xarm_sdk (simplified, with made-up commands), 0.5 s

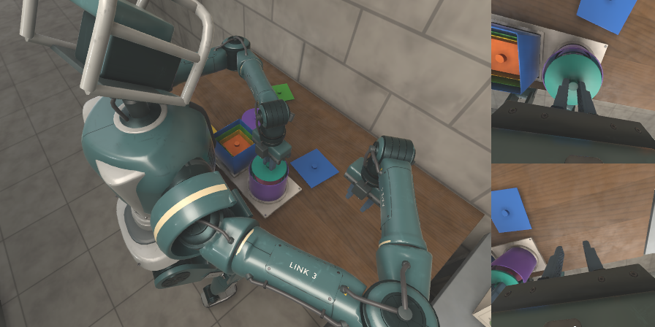R 426 -291 177, -1 0 -100, 13 -99 0, 37. L 304 -59 147, 0 0 -100, 15 -99 0, 17. Base. Camera 30 -425 811, 26 50 -83, 87 -49 -2
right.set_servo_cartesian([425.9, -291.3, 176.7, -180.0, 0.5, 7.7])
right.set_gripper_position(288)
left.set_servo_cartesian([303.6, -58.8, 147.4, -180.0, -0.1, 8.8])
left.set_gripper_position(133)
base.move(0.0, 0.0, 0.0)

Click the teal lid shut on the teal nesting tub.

right.set_servo_cartesian([426.0, -291.3, 176.6, -180.0, 0.5, 7.7])
left.set_servo_cartesian([303.5, -58.8, 130.0, -180.0, -0.1, 8.8])
left.set_gripper_position(88)
base.move(0.0, -0.1, 0.0)
